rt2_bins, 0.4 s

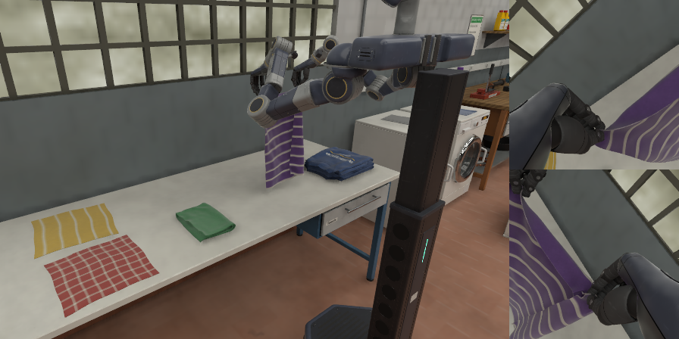R 596 -122 1317, 8 4 -100, 86 50 9, 0, tips 14 48 121, 17 59 126, 3 55 124, -13 51 122, -28 53 109. L 595 106 1317, 8 0 -100, -100 0 -8, 0, tips 14 -41 125, 21 -51 126, 4 -49 124, -12 -47 122, -28 -49 109. Base. Camera -591 1082 1611, 72 -57 -40, -62 -79 0

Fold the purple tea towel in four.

0 128 128 128 128 128 128 255 128 128 128 128 128 128 128 128 128 128 128 128 128 128 128 128 128 128 128 128 128 255 128 128 128 128 128 128 128 128 128 128 128 128 128 128 128 128 128 128
